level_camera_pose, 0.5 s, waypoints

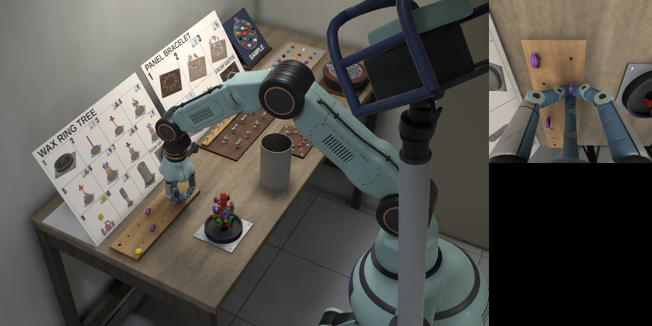R -174 1148 1189, -2 100 -1, 51 0 -86, 2, tips 0 -9 146, 7 5 146, -8 4 147. Base. Camera 1186, 1 65 76, 100 -1 0
R457787547498600499551500414002t500500500i500500500m500500500 B500500500

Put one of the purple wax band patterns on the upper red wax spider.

R458777545498600499551500414000i498500499m502499499
